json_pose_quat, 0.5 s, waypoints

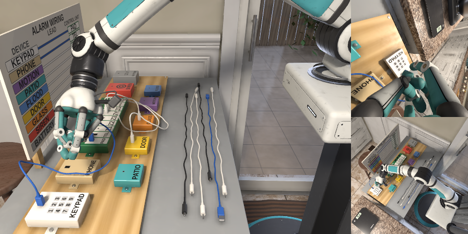R 719 236 999, 8 69 -72, 97 12 21, 21, tips 0 32 88, 14 -4 147, -3 -9 127, -9 12 146, 17 4 104. Base. Camera 462 738 1377, 4 -87 -49, -100 -4 -1
{"arm": {"position": [0.719, 0.236, 0.999], "rotation": [0.202, -0.587, -0.719, -0.312], "gripper": 0.021, "thumb": [0.000, 0.032, 0.088], "index": [0.014, -0.004, 0.147], "middle": [-0.003, -0.009, 0.127], "ring": [-0.009, 0.012, 0.146], "little": [0.017, 0.004, 0.104]}, "base": [0.000, 0.000, 0.000]}

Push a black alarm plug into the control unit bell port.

{"arm": {"position": [0.641, 0.226, 1.005], "rotation": [0.298, -0.806, -0.460, -0.224], "gripper": 0.027, "thumb": [0.000, 0.028, 0.100], "middle": [-0.012, -0.016, 0.112], "ring": [-0.010, 0.012, 0.146], "little": [0.020, 0.007, 0.094]}}
